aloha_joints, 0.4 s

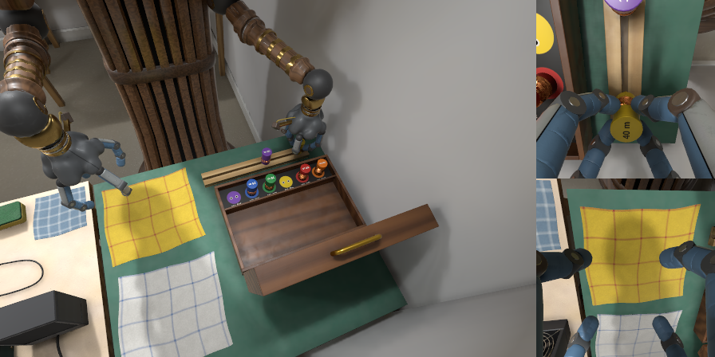R joints -24 -24 22 129 17 -105 -37, 361 -237 200, 0 14 -99, 70 70 10, 111, tips 0 -65 179, 65 0 179, 0 66 179, -65 0 179. L joints 12 -23 11 112 4 -89 24, 325 375 71, 0 0 -100, -70 -71 0, 25, tips 0 23 178, 22 0 178, 0 -22 178, -23 -1 179. Torso joints 632. Camera 839 -25 922, -43 25 -87, 35 93 9
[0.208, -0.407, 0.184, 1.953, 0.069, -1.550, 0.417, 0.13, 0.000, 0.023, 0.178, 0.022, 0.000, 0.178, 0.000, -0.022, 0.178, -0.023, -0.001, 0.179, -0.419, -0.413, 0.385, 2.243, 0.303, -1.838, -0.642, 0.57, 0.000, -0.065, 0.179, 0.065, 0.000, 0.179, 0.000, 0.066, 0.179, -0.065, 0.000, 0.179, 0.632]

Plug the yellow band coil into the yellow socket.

[0.209, -0.398, 0.181, 2.122, 0.074, -1.731, 0.430, 0.05, 0.000, -0.011, 0.154, -0.025, 0.000, 0.140, 0.000, 0.023, 0.141, 0.024, 0.000, 0.140, -0.418, -0.411, 0.385, 2.242, 0.304, -1.839, -0.643, 0.57, 0.000, -0.065, 0.179, 0.065, 0.000, 0.179, 0.000, 0.065, 0.179, -0.065, 0.000, 0.179, 0.632]
